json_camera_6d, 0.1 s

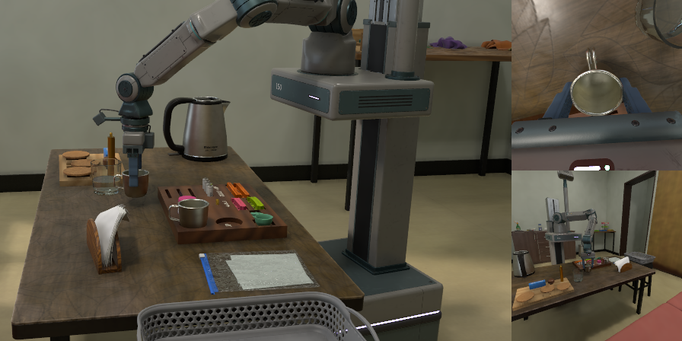R -296 18 1628, -4 97 25, -6 -25 97, 63. Base. Camera 512, 4 -97 -26
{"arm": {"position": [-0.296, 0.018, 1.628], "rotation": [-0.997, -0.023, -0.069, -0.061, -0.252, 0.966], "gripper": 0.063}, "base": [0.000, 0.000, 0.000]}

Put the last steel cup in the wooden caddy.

{"arm": {"position": [-0.291, -0.028, 1.613], "rotation": [-0.996, -0.018, -0.086, -0.078, -0.253, 0.964], "gripper": 0.057}, "base": [0.000, 0.000, 0.000]}
